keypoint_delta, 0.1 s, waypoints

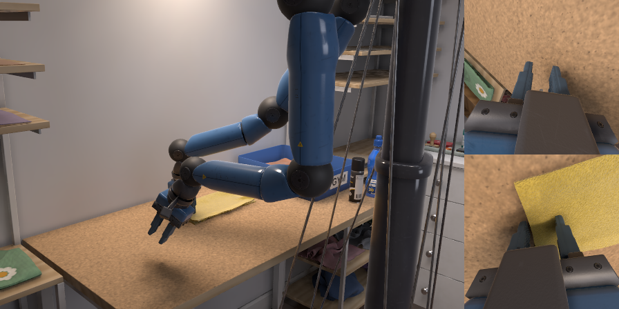R -146 598 1492, 5 99 15, 71 -14 69, 42. L -192 543 1194, -46 86 21, 78 50 -37, 29. Base. Camera 615, 0 26 97, 100 -1 0

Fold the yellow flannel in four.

R498502499507500505501499499 L500501499498500501499499501 B500500500
